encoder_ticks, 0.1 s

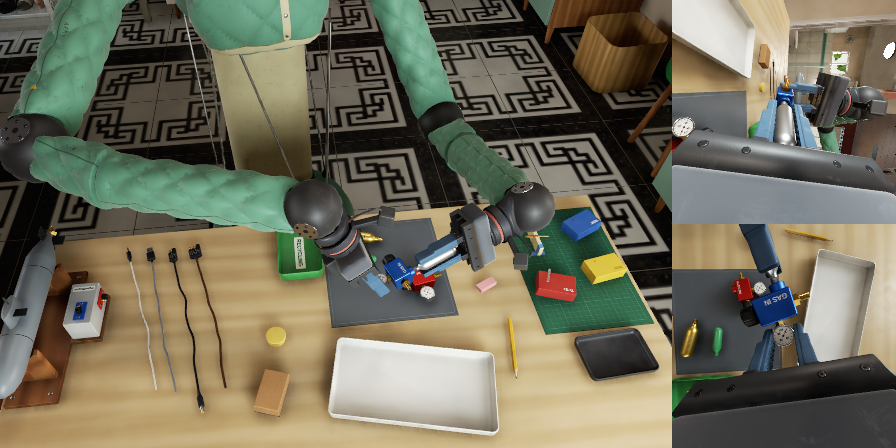R joints 71 26 -78 90 -101 64 -34, 856 72 135, 14 47 -87, 98 2 18, 27. L joints 28 17 -6 90 -90 81 -165, 853 157 154, 18 -96 -23, -21 -27 94, 21. Torso joints 697. Camera 1373 -118 920, -64 15 -76, 24 97 -2
2855,2346,1161,3073,896,2774,1667,27,2363,2241,1978,3077,1025,2965,165,21,697

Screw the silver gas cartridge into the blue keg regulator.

2855,2347,1161,3073,896,2774,1668,0,2363,2241,1979,3078,1025,2965,166,36,697
